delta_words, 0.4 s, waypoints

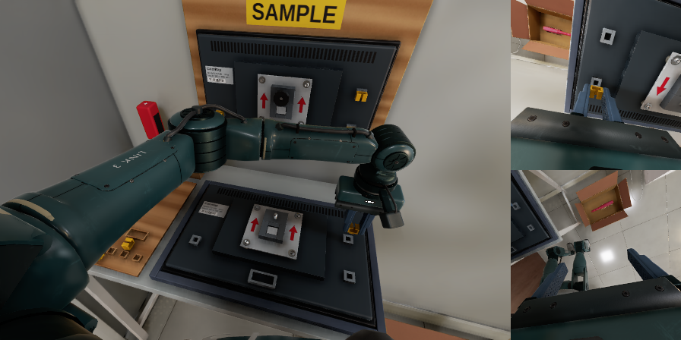R 409 211 35, 0 100 0, 91 0 -41, 110. L 214 439 314, 0 100 -1, -97 0 25, 21. Base. Head 24 41. Camera 528, 0 66 75, 100 0 0

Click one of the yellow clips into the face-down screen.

R right 0 L down 14 cw 1 close 9
